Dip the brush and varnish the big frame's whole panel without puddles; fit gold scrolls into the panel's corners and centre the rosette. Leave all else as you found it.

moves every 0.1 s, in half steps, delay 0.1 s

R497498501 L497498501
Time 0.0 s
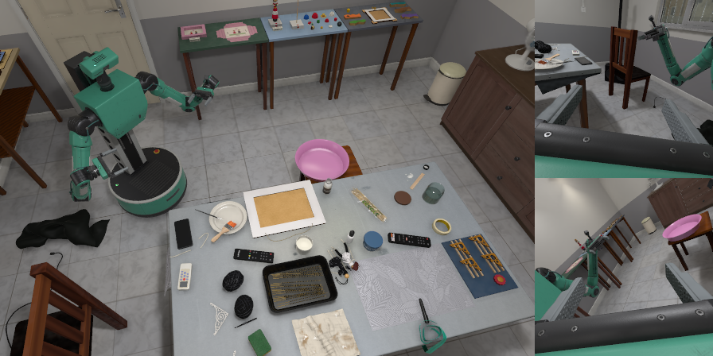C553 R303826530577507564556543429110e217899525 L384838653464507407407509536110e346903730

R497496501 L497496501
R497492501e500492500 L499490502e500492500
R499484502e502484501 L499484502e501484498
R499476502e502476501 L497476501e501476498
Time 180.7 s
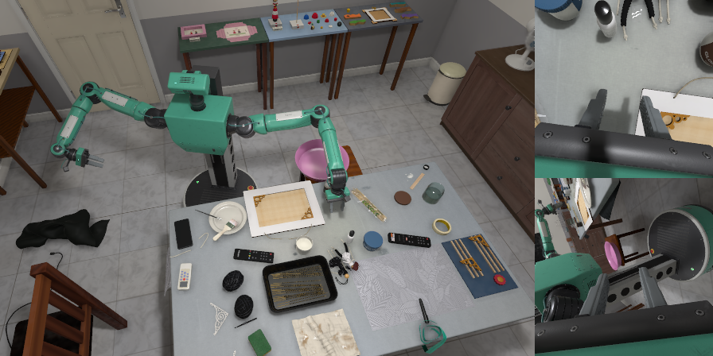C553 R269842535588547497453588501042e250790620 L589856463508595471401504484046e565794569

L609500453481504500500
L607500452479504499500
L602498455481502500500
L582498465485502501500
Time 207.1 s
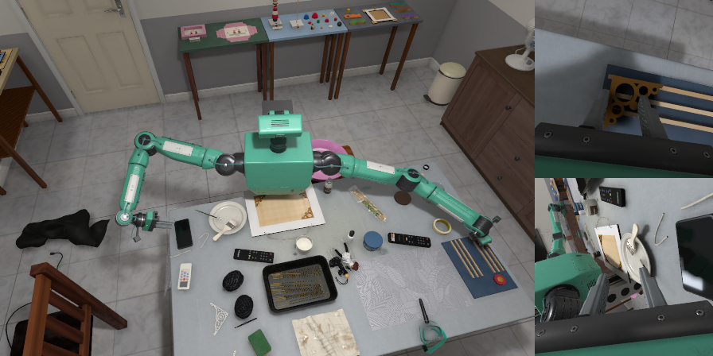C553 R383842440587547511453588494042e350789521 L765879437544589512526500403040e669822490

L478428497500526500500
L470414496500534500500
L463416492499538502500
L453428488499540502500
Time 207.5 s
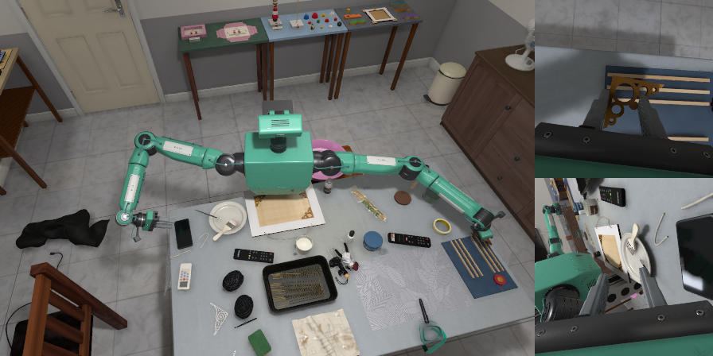C553 R383842440588547511453588494042e350789521 L759864436546589502504500400040e671807503

L441444486499540502500
L427466486499540502500
L417484484497540501500
L411494482497540501500e486446546
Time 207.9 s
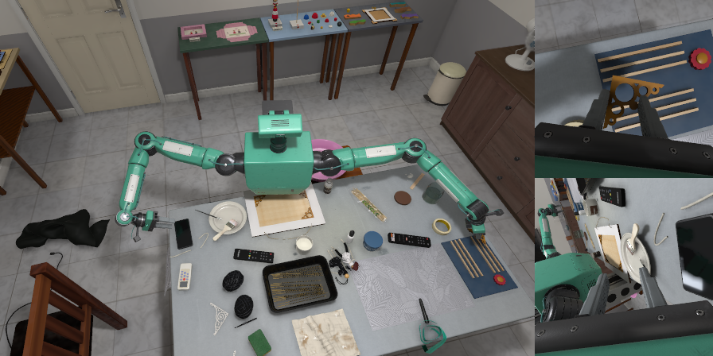C553 R383842440588547511453588494042e350789521 L745856432544589489476501403040e669789513

L409496482499540502500e486458542
L407498481499540502500
L407498481499540502500
L407498481499540502500
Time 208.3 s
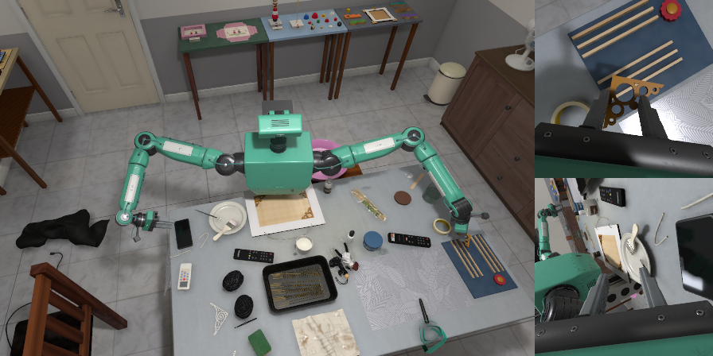C553 R383842440588547511453588494042e350789521 L726856428539589477450500414040e666781521

L409498482499540502500
L409498482499540502500
L407498483499538502500
L407498483500538500500
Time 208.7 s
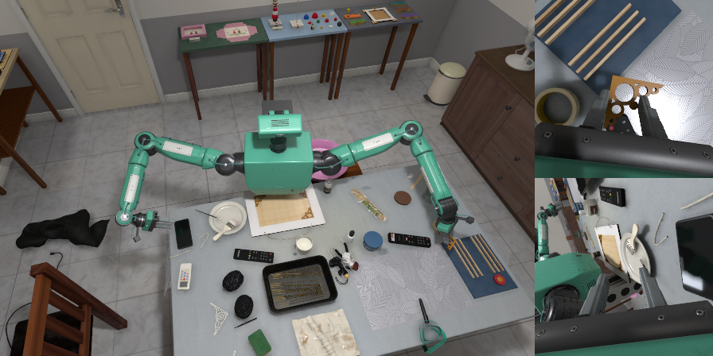C553 R383842440588547511453588494042e350789521 L707856424531589467427500431040e664776526

L408498484498540499500
L408498484497540501500e497502516
L408498484499538502500
L408500484499538502500
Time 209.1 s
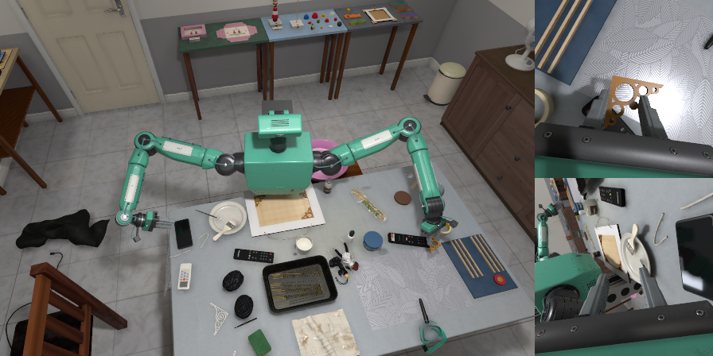C553 R383843440588547511453588494042e350789521 L688856420521589460411500454040e663776529

L408500484499540502500
L408498484499540502500
L408498484500540500500
L408498484500538500500
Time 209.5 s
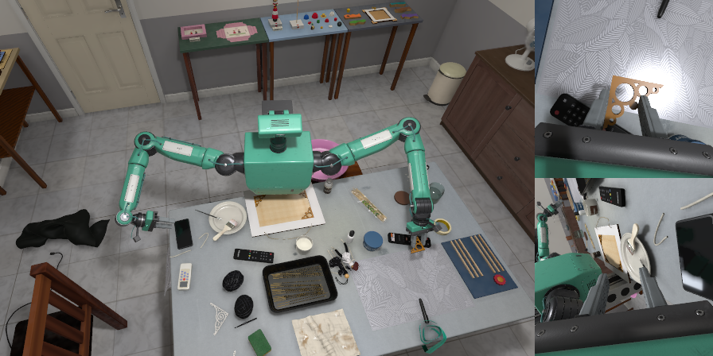C553 R383843440588547511453588494042e350789521 L668856416509589455402500481040e664777528

L408500485499538502500
L408498485499540502500
L408498485499540502500
L408498484499538502500
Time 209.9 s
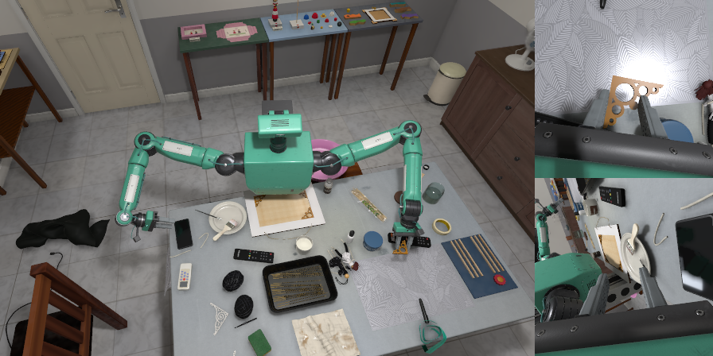C553 R383843440588547511453588494042e350789521 L649856413496589455400500509040e665781525

L408500485500538500500
L408500485500540500500
L408498485499540502500
L408498485501538503500
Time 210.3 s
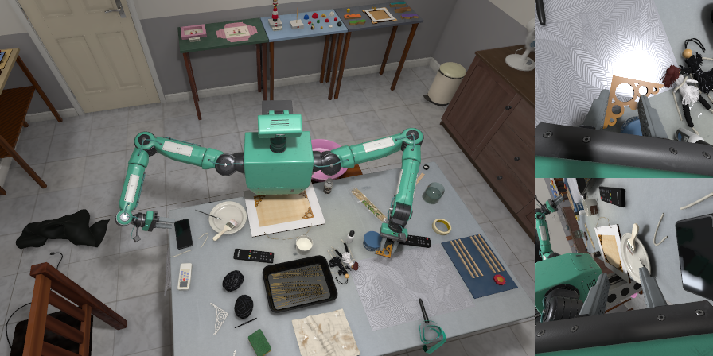C553 R382843440588547511453588494042e350789521 L630856409483589458407500537040e669789518

L409498488500538500500
L409500488500540500500
L409500488499540502500
L410498486499538502500
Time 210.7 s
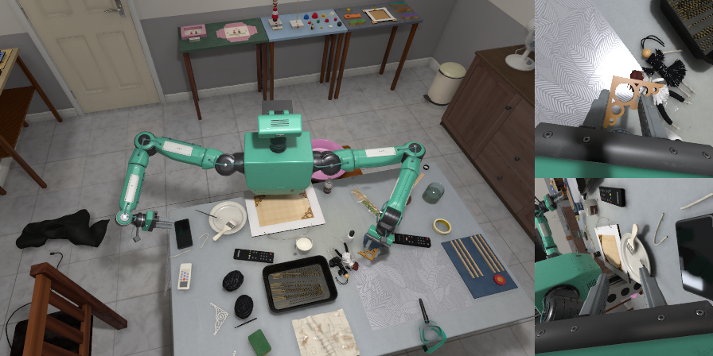C553 R382843440588547511453588494042e350789521 L610856406472589465421500562040e671803506

L410498486499538502500
L410498486499538502500e490588416
L413498487500538500500
L433498492500530500500
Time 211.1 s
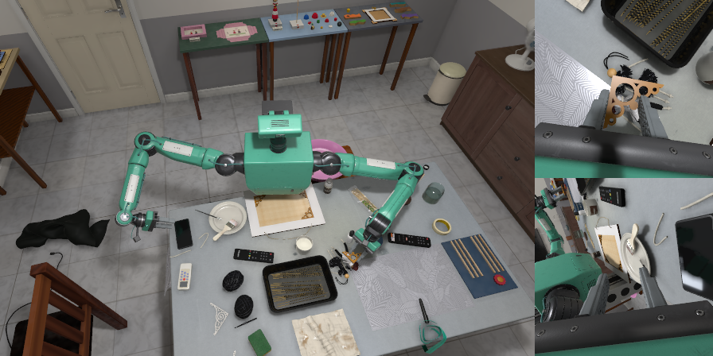C553 R383843440588547511453588494042e350790521 L592856403463589474441500581040e669821489

L455498495500520500500
L479498499
hold
L501500503499500502500
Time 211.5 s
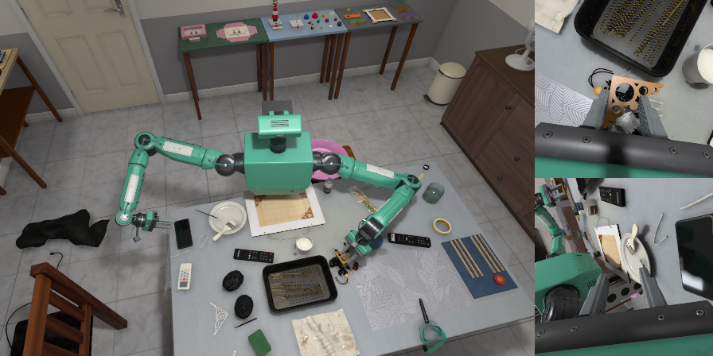C553 R382843440588547511453588494042e350789521 L585856402461589477448500586040e667826483

hold
hold
hold
hold
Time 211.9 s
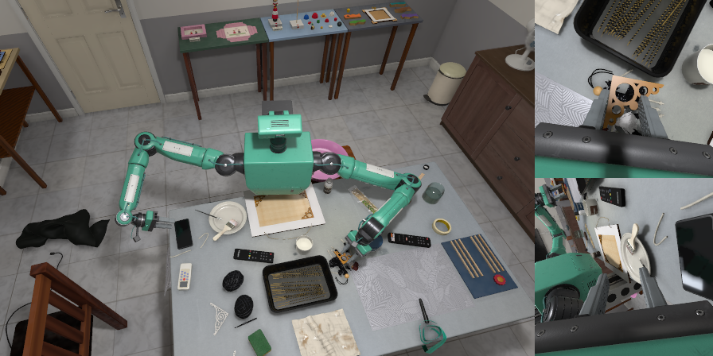C553 R382843440588547511453588494042e350789521 L585856402460589477449499586040e667826483

hold
L504500501
hold
hold
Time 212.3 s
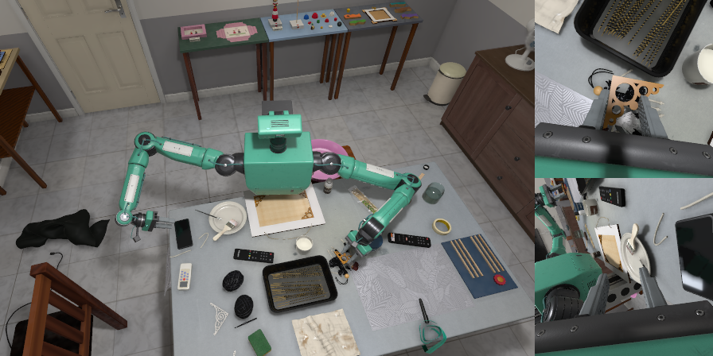C553 R382843440588547511453588494042e350789521 L586856402460589477448499586040e668825483

hold
B498499499
B493494496
B485488491
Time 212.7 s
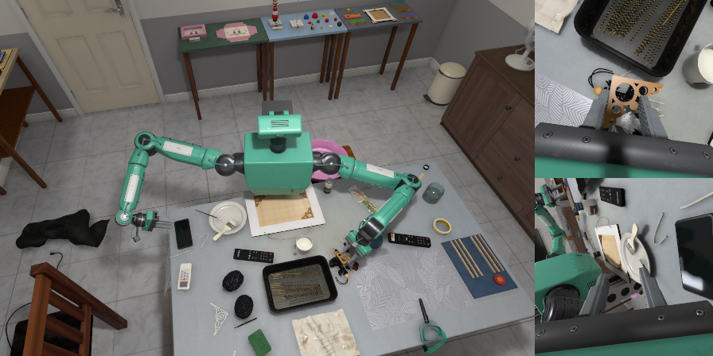C553 R382843441588547511453588494042e349789523 L585856402460589477449499586040e667825484

B476482485
L496494507 B468477480
B461471477
B456467473
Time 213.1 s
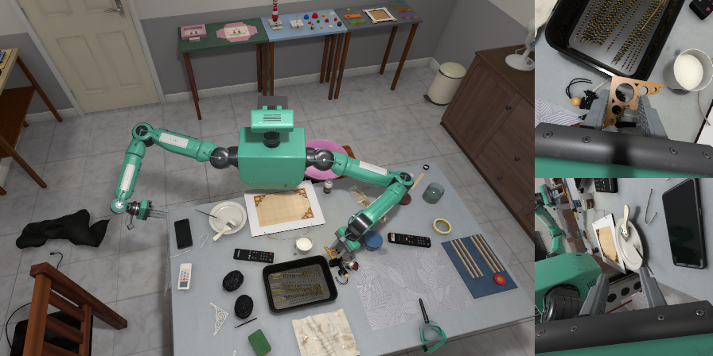C553 R368842461588547506453588496042e340789544 L569856411459589479454499589040e655825488

B451464470
B447461467
B444459466
B442458465
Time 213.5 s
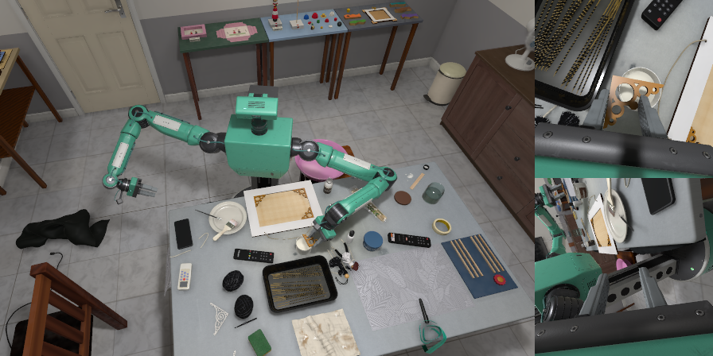C553 R347843495588547498453588501042e327789581 L542856428457589483462499592040e635825496

B442458465
B444459466
B447462467
B450464469
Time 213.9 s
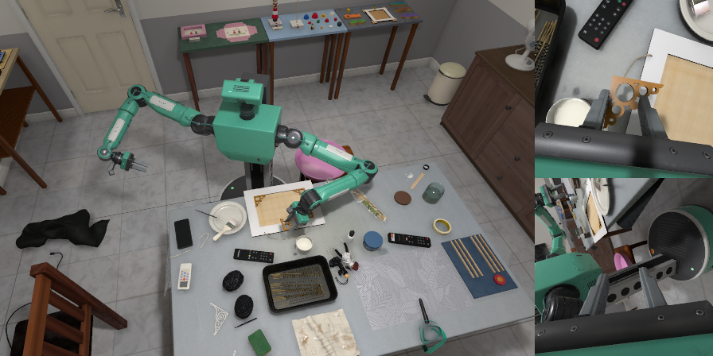C553 R328843535588547489453588505042e317789622 L516856449456589487471499596040e615825507

L504500499500500500500 B455467473
B462471477
B469477481
B476482485
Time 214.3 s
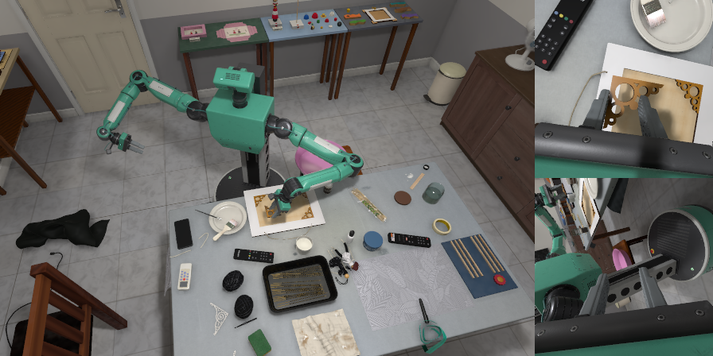C553 R317843565587547483454588508042e312790652 L498856465456589490478500598040e601826516

B484488490
B493494495
hold
hold
